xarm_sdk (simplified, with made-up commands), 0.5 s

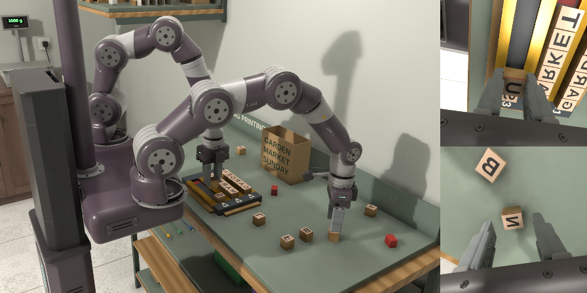R 530 -321 877, 0 0 -100, 62 78 0, 52. L 337 32 898, -1 2 -100, 100 2 -1, 29. Base. Camera -261 -966 1526, 49 78 -40, 85 -53 2
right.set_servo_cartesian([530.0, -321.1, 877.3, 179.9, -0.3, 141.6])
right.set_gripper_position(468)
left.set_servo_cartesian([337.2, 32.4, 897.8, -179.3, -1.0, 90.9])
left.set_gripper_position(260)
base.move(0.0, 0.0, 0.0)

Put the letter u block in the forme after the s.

right.set_servo_cartesian([530.1, -320.8, 877.3, 179.9, -0.3, 141.6])
left.set_servo_cartesian([337.0, 25.7, 875.7, -179.6, -0.5, 90.2])
left.set_gripper_position(171)
